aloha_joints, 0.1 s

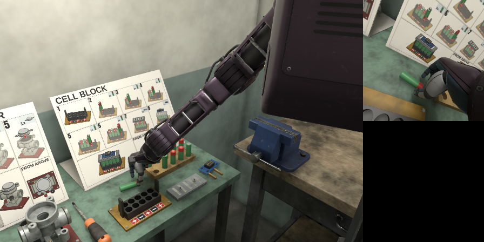R joints 35 32 -84 63 2 -45 116, 491 -218 830, 9 13 -99, 82 -57 0, 20, tips 13 17 105, 12 62 106, 6 37 60, -8 34 53, -18 34 48. Torso joints 900. Camera 79 393 1415, 35 -81 -47, -92 -40 2
[0.616, 0.559, -1.467, 1.097, 0.038, -0.780, 2.024, 0.25, 0.013, 0.017, 0.105, 0.012, 0.062, 0.106, 0.006, 0.037, 0.060, -0.008, 0.034, 0.053, -0.018, 0.034, 0.048, 0.900]

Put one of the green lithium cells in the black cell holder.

[0.602, 0.588, -1.457, 1.124, 0.018, -0.764, 2.043, 0.25, 0.013, 0.017, 0.105, 0.012, 0.063, 0.106, 0.006, 0.037, 0.062, -0.009, 0.034, 0.054, -0.018, 0.033, 0.050, 0.900]
